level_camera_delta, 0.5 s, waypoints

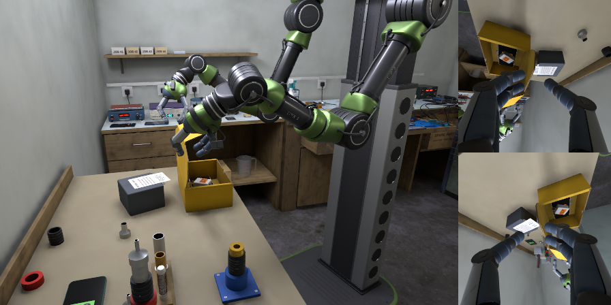R -202 265 1085, -1 82 -57, 100 0 -2, 32, tips 0 -26 145, 12 24 146, -12 24 147. L -100 261 742, -35 80 48, -85 -6 -52, 31, tips 0 25 146, 12 -23 147, -12 -24 147. Base. Camera 485, 0 34 94, 100 0 0

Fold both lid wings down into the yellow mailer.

R500500500500500500484t500508500i500491500m500491500 L500500500500500500480t500490500i500511500m500511500 B500500500
